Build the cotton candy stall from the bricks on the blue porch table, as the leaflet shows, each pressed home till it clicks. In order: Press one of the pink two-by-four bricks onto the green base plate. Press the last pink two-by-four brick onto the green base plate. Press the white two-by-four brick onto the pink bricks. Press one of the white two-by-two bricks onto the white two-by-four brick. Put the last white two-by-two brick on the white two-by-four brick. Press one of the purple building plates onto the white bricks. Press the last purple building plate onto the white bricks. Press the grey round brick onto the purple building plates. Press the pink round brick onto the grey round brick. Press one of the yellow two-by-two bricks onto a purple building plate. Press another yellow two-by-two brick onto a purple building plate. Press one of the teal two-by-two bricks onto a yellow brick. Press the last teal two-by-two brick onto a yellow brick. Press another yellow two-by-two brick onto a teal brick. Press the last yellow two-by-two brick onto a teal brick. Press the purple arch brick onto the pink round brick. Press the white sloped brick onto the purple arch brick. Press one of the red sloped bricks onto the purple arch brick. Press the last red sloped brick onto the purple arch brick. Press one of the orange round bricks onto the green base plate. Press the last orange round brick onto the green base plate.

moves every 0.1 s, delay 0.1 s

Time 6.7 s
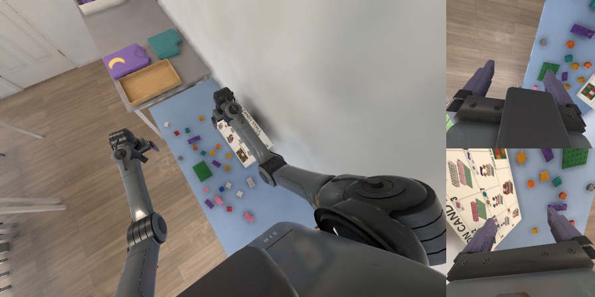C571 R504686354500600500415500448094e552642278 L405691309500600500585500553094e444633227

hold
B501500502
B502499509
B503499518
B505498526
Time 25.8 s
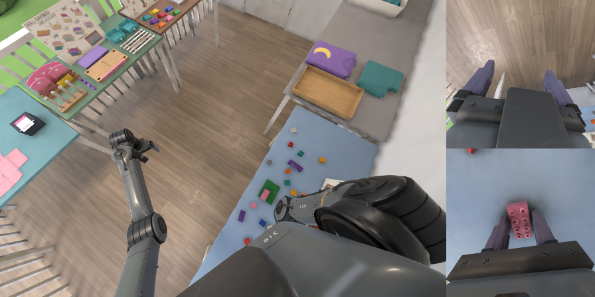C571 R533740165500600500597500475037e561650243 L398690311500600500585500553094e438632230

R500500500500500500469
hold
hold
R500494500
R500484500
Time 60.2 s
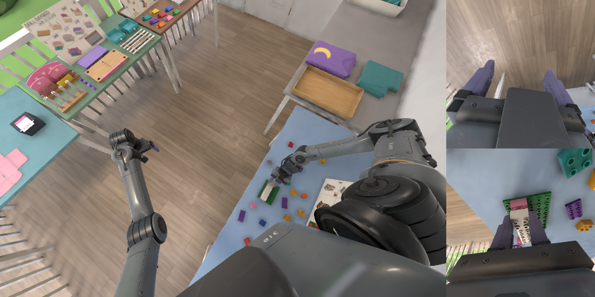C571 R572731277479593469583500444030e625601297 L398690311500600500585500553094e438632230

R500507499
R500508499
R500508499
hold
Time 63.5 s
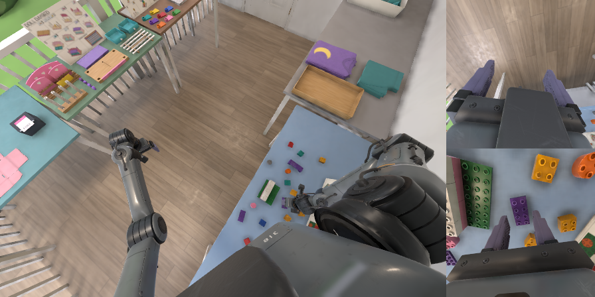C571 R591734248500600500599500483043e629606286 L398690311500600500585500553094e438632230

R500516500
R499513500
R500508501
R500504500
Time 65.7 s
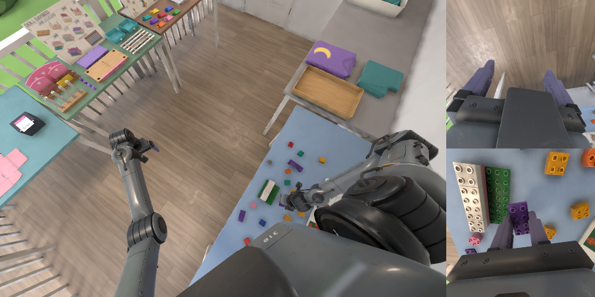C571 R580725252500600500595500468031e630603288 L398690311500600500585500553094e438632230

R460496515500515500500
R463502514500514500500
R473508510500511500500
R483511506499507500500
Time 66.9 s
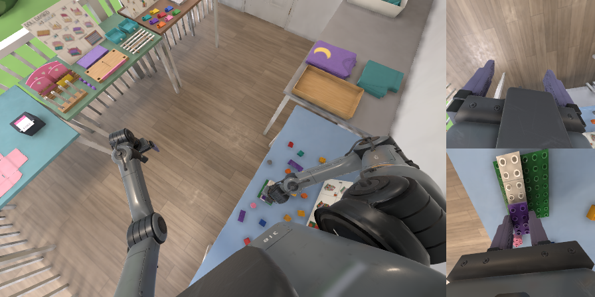C571 R560728260500600500583500445031e622614289 L398690311500600500585500553094e438632230

R500505500
R500505500
R500506500
R500508500
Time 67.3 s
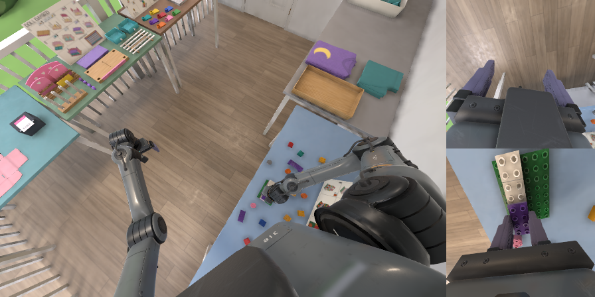C571 R560729260500600500583500445031e621614288 L398690311500600500585500553094e438632230

R500510500
R500509500
R500509500
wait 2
R500505500
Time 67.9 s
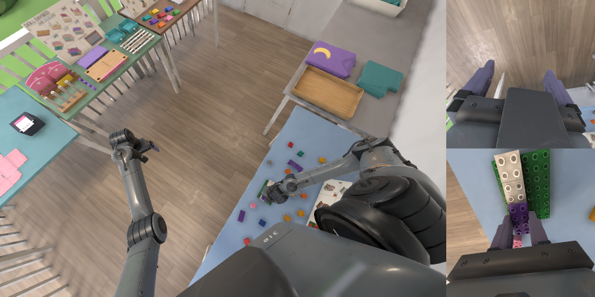C571 R560730260500600500583500445031e621615288 L398690311500600500585500553094e438632230

R500501500500500500513
R500500500
hold
hold
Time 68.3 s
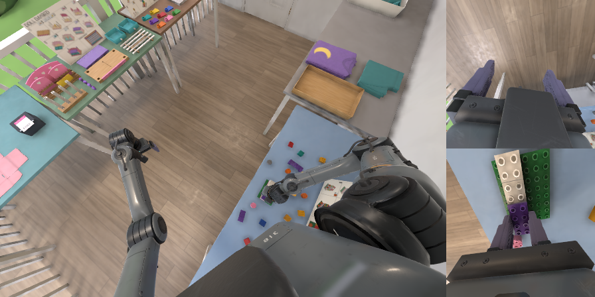C571 R560730260500600500583500445036e621615288 L398690311500600500585500553094e438632230

hold
hold
R500498500
R499489499
R496480497
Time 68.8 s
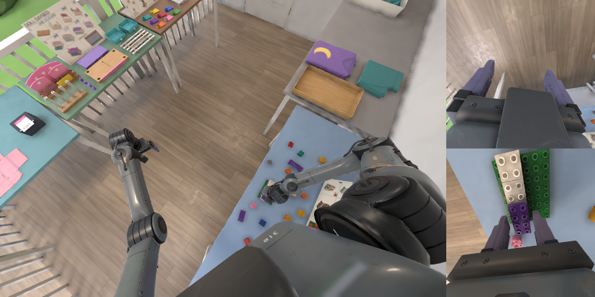C571 R560729260500600500583500445044e621615288 L398690311500600500585500553094e438632230

R489482491500498500500e497500503
R480488484500496500500
R469493475500495500500
R464497468500493500500
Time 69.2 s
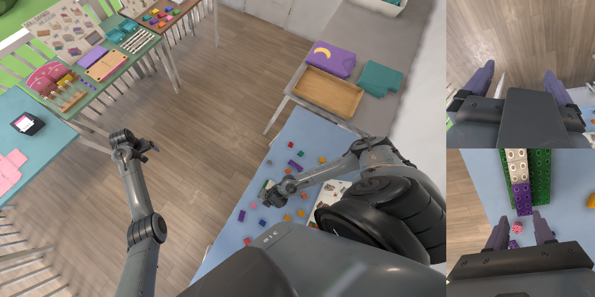C571 R554722255500600500585500448044e620615289 L398690311500600500585500553094e438632230

R461503467500492500500
R461509468500492500500
R462513468500493500500
R465514470500494500500
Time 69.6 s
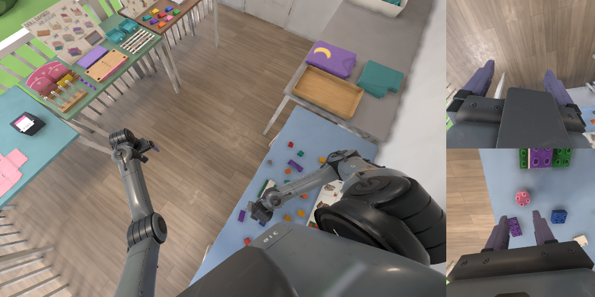C571 R536724240500600500591500458044e608630283 L398690311500600500585500553094e438632230

R472512476500495500500
R480509484500496500500
R490505492
hold
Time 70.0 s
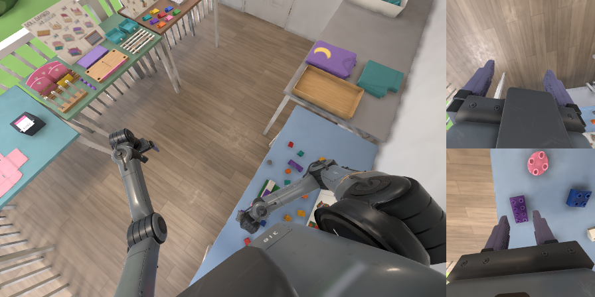C571 R525729230500600500594500465044e595639276 L398690311500600500585500553094e438632230

hold
hold
hold
R499508501
R499516501
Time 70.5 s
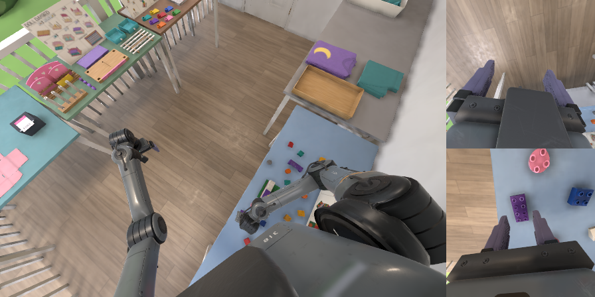C571 R525729230500600500594500465044e594640276 L398690311500600500585500553094e438632230

R499519500500499500500
R501519500
R500516500
R500512500
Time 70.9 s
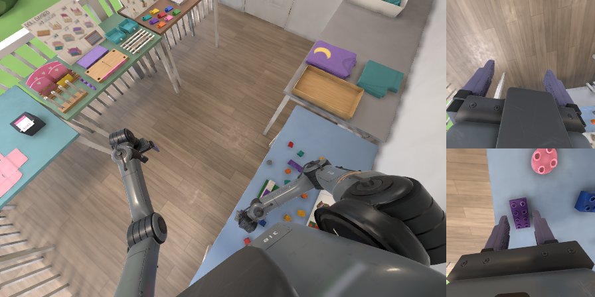C571 R525737231500600500594500466044e590641277 L398690311500600500585500553094e438632230

R500508500
R501505500
hold
hold
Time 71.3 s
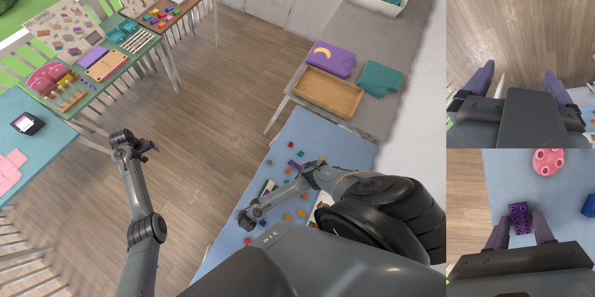C571 R525741231500600500594500466044e588642276 L398690311500600500585500553094e438632230

R500500500500500500460
R500500500500500500460
R500500500500500500460
hold
R500500500500500500464
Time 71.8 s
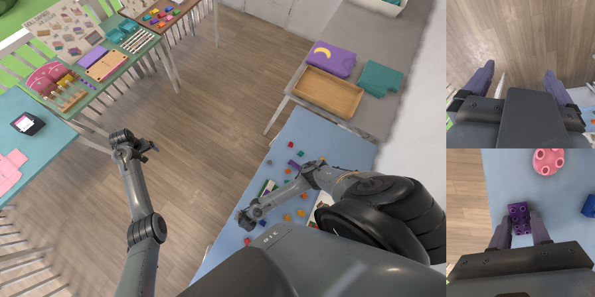C571 R525741231500600500594500466036e588642276 L398690311500600500585500553094e438632230

hold
R500498500
R500489500
R501478501
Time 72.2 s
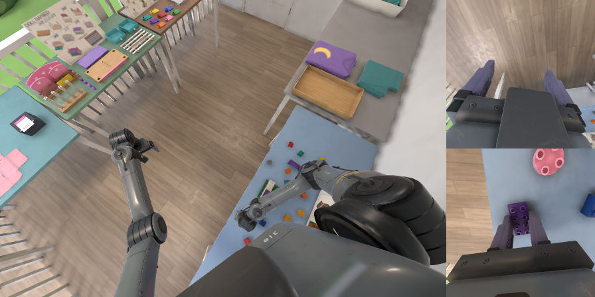C571 R525740231500600500594500466031e588642276 L398690311500600500585500553094e438632230

R505473505500501500500
R510473510500502500500
R520476519500503500500
R528478527500504500500
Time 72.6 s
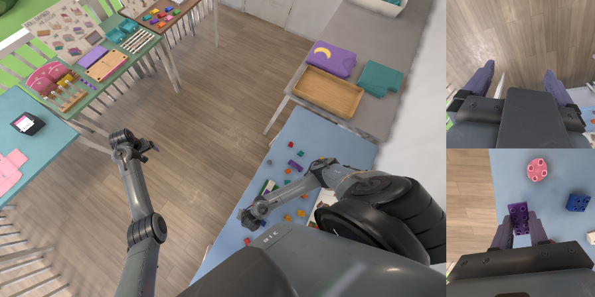C571 R528728234500600500593500464031e596639278 L398690311500600500585500553094e438632230

R533480532500505500500
R535483533500506499500
R536489535500506499500e530467518
R537496536500505500500
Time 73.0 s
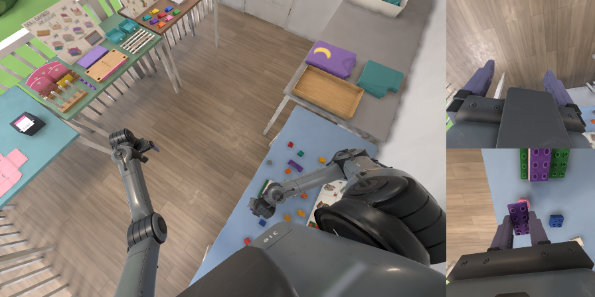C571 R543720248500600500590500456031e612627283 L398690311500600500585500553094e438632230

R537501537501506500500
R537504535500506500500
R536506534500505500500
R533507533500505500500
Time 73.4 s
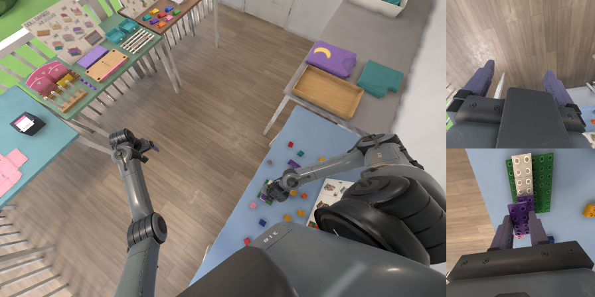C571 R560721264500600500586500449031e623612290 L398690311500600500585500553094e438632230

R525509524500504500500
R515511515
R507507506500501500500
R502502502
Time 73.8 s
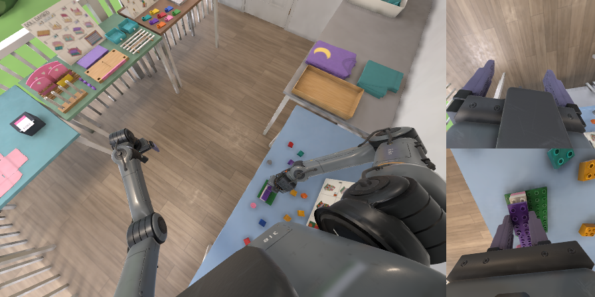C571 R569725273500600500583500445031e627604292 L398690311500600500585500553094e438632230

hold
hold
R500506500
R500511501
R500509500
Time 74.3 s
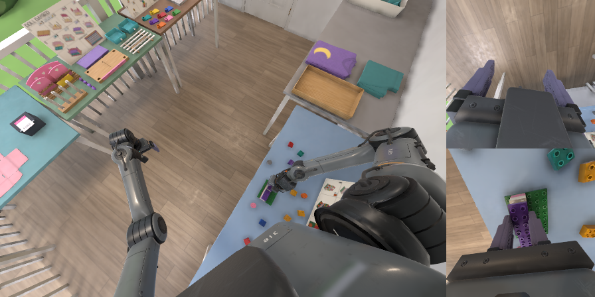C571 R569726273500600500583500444031e627605292 L398690311500600500585500553094e438632230

R500504500
R500502500
R500501499
R500501499
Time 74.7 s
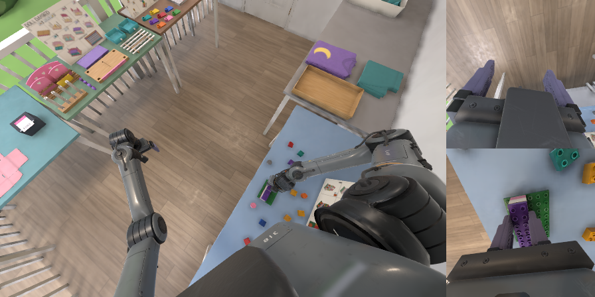C571 R569729274500600500583500444031e626606291 L398690311500600500585500553094e438632230

R500502499
R500504500
R500505500
R500506500
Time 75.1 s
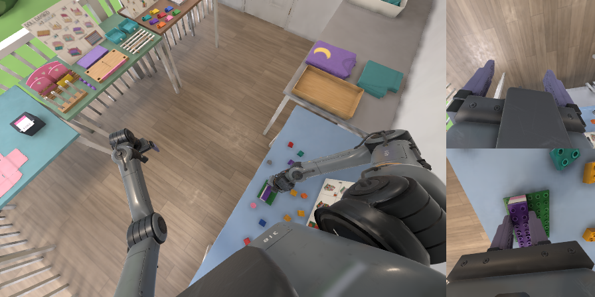C571 R569729273500600500583500444031e625607291 L398690311500600500585500553094e438632230

R500508500
R500510500
R500510500
R500509500
hold
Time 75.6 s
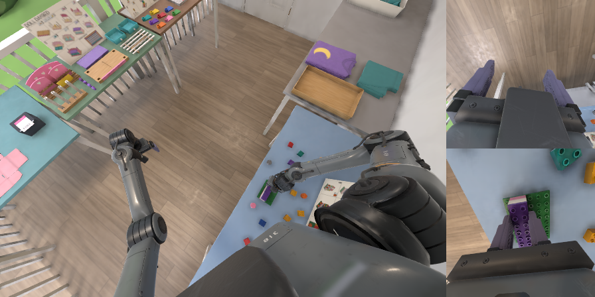C571 R569730273500600500583500444031e625608291 L399690311500600500585500553094e438632230

hold
R500505500
R500501500500500500513
R500500500
hold
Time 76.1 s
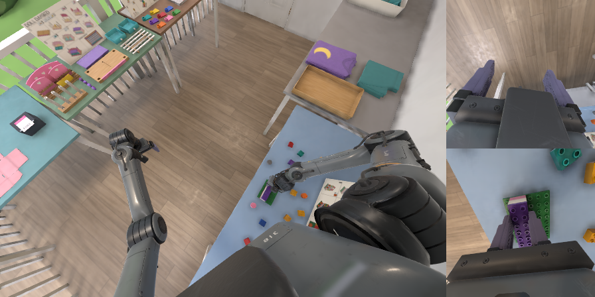C571 R569730273500600500583500445031e625607291 L398690311500600500585500553094e438632230

hold
hold
hold
R500499500
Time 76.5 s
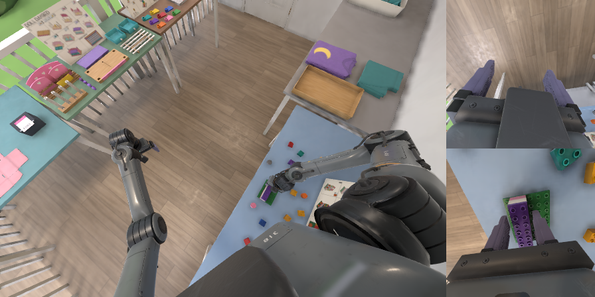C571 R569730273500600500583500444044e625607291 L398690311500600500585500553094e438632230

R500490501
R500482503500499500500
R501482511500498500500
R502487519500496500500
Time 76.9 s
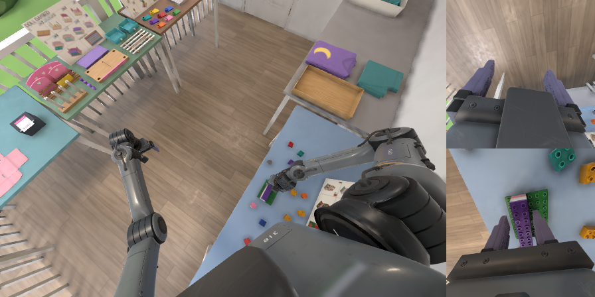C571 R569725274500600500584500445044e627604292 L398690311500600500585500553094e438632230

R503491530500494500500
R504496539500493500500
R504502544500492500500
R505508544500491500500
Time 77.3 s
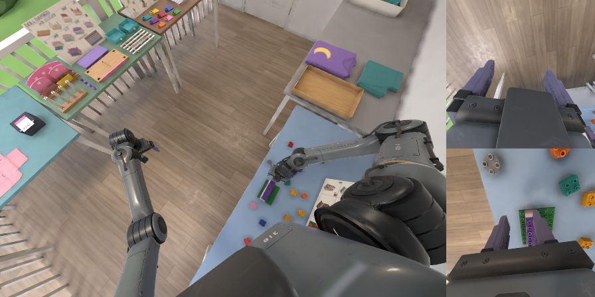C571 R571722289500600500589500454044e627599295 L398690311500600500585500553094e438632230

R505512543500491500500
R504514539500492500500
R502513530500495500500
R502509520500496500500
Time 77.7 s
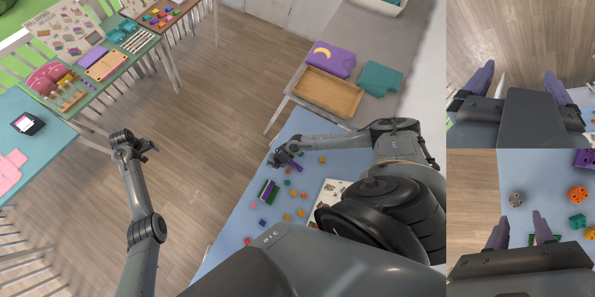C571 R573727307500600500594500465044e624601298 L398690311500600500585500553094e438632230

R501505510
hold
hold
hold
hold
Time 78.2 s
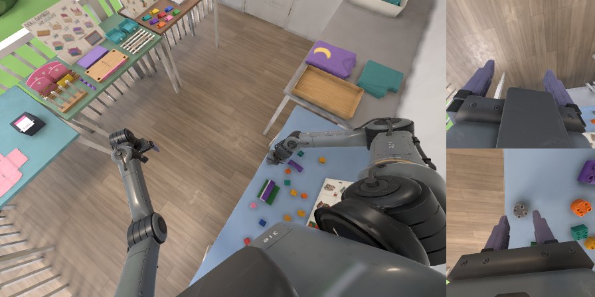C571 R573729311500600500595500468044e622602299 L398690311500600500585500553094e438632230

R500500500500496500500
R500501501500491500500
R500502501500488500500
R500502501500486500500
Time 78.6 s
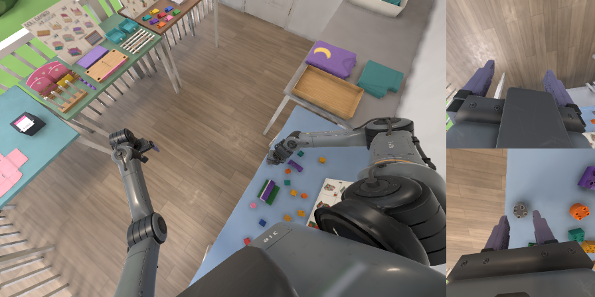C571 R573729311500600500597500477044e622602299 L398690311500600500585500553094e438632230

R500504501500485500500
R500507501500487500500
R500513500500491500500
R500518500500494500500
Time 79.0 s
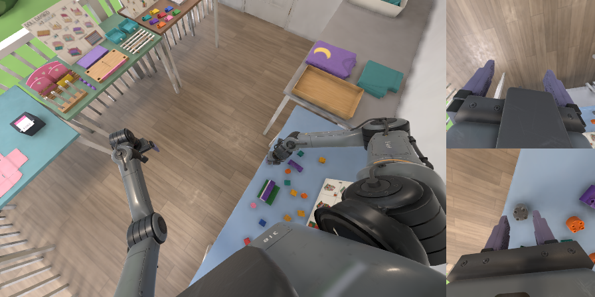C571 R573732312500600500600500497044e621603300 L398690311500600500585500553094e438632230

R501518500
R500515500
R500509500
R500504500
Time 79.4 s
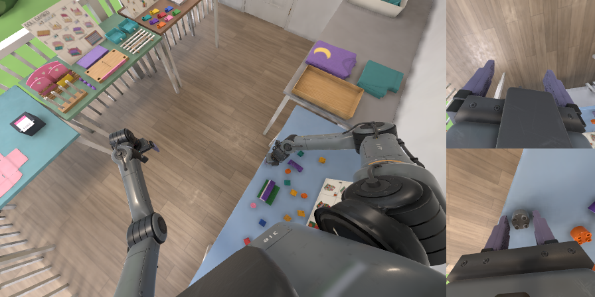C571 R573739312500600499600500501044e618609299 L398690311500600500585500553094e438632230

hold
R500501500
R500501500501500500460
R500500500500499500460
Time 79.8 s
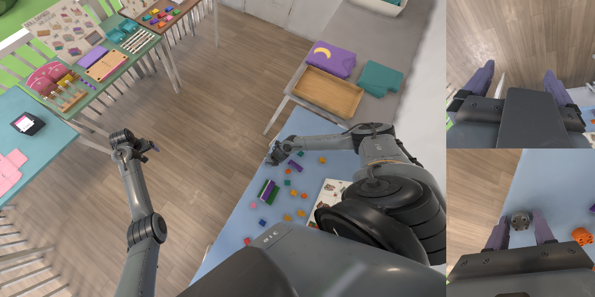C571 R573740312500600500600500501044e617609299 L398690311500600500585500553094e438632230

R500499500500499500460
hold
R500500500500500500461
hold
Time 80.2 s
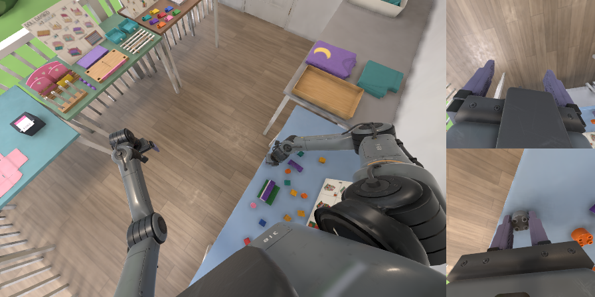C571 R573740312500600500600500501030e617609299 L398690311500600500585500553094e438632230

R500499500
R500489500
R500478499500501500500
R500474495500503500500
R498474488500504500500
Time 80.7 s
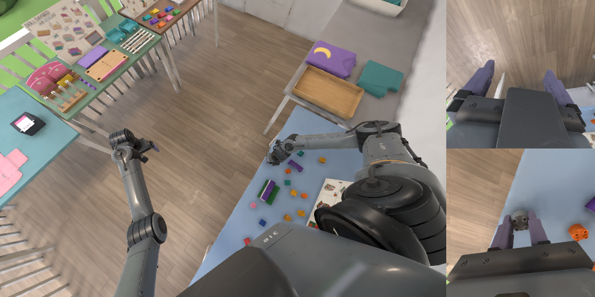C571 R573735312500600500600500501030e620606299 L398690311500600500585500553094e438632230

R495475476500509500500
R493477464499514500500e509487499
R492481457499516500500
R491485456500517500500
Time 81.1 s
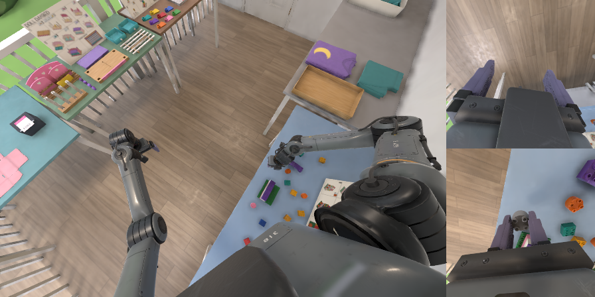C571 R571724301500600500599500487030e625599299 L398690311500600500585500553094e438632230

R492493454500517500500
R492500454500517500500
R491504456500517500500
R492506459500515500500
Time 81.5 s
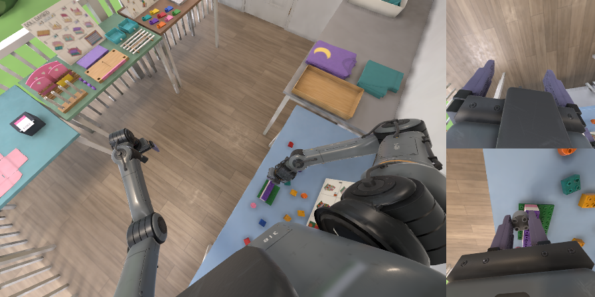C571 R568720281500600500592500461030e627600295 L398690311500600500585500553094e438632230

R495509470500511500500
R497510481500507500500
R498507491
R499502498500501500500
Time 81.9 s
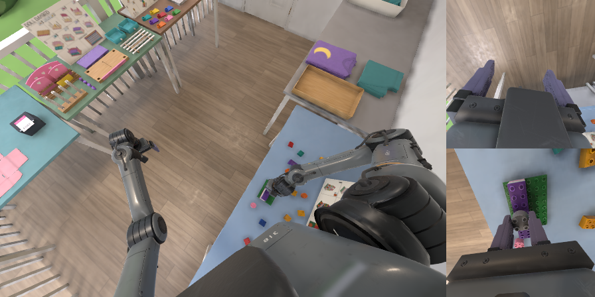C571 R565723267500600500584500445030e626607291 L398690311500600500585500553094e438632230

R500500500
hold
R500501500
R500503500
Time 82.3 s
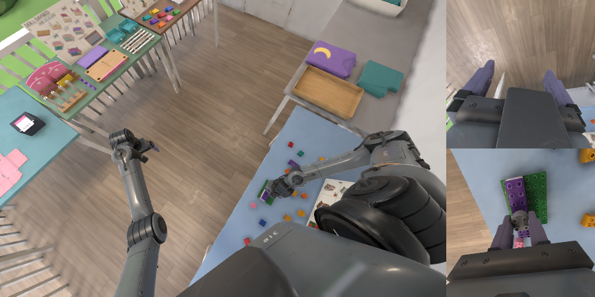C571 R565724266500600500583500444030e625607291 L398690311500600500585500553094e438632230

R500505500
R500506500500499501500
R500507500
R501508500
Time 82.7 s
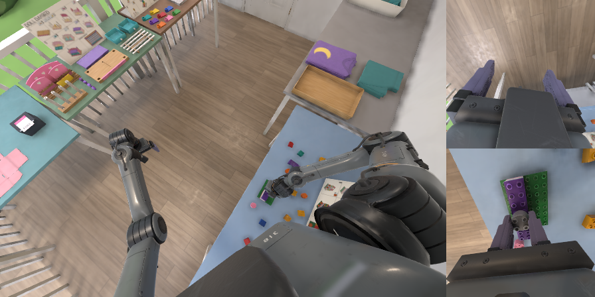C571 R565726267500600500583500445030e625608290 L398690311500600500585500553094e438632230

R501509500
hold
R501507500
hold
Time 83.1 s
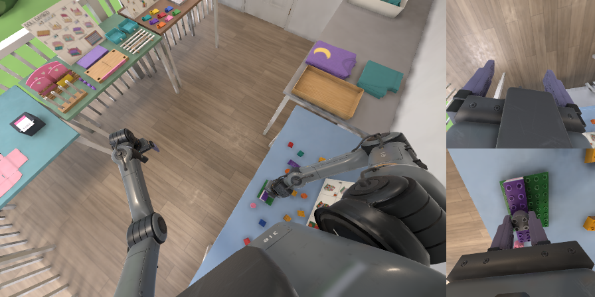C571 R565727267499600500584501445030e625609290 L398690311500600500585500553094e438632230

hold
R501504500
R501501500500500499514
hold
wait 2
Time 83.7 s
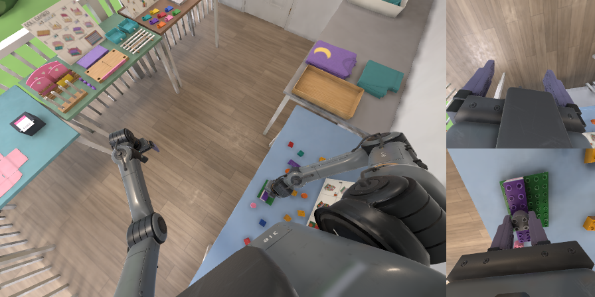C571 R565727267500600500584500445032e625609290 L398690311500600500585500553094e438632230

R500498500
R500488500
R499480499
R496480496500497500500
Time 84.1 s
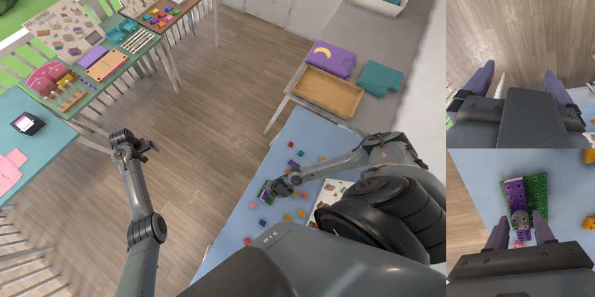C571 R565725266500600500584500445044e625608291 L398690311500600500585500553094e438632230

R491484492500495500500
R485489487500491500500
R480494482500487500500
R477499478500485500500
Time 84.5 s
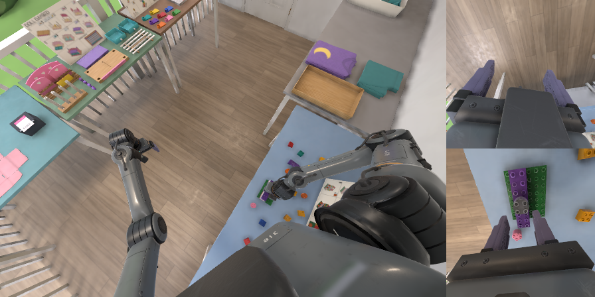C571 R561718263500600500588500452044e625607291 L398690311500600500585500553094e438632230

R477503477500484500500
R477508477500484500500
R477512478500485500500
R479515480500487500500e475524497
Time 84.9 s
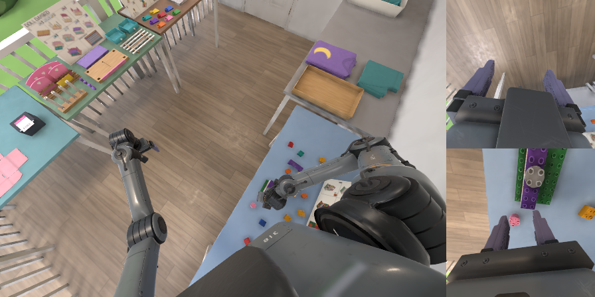C571 R552718254500600500596500472044e618617289 L398690311500600500585500553094e438632230

R483518484500489500500
R489519490500492500500
R494517493500496500500
R497510497
